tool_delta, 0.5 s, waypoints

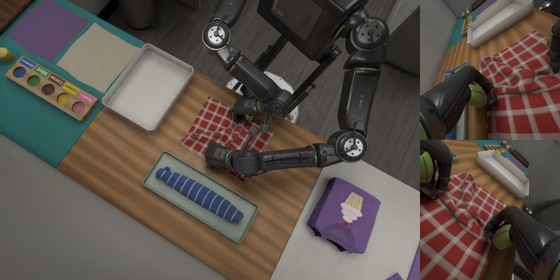R 142 1004 381, -5 99 -10, -92 -1 39, 0, tips 15 43 119, 21 53 125, 4 61 122, -13 57 121, -28 59 109. L 54 1002 246, 3 99 11, 92 1 -38, 4, tips 15 -33 125, 21 -51 126, 4 -55 126, -12 -47 122, -27 -49 110. Base. Camera 1820, 3 96 29, 100 -3 0

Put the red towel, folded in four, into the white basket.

R501500492500500500500t505529486i496471486m500491498r500492500l500492500 L500501494500500500496t504464483i498519491m500512495r500500500l500500500 B500500500
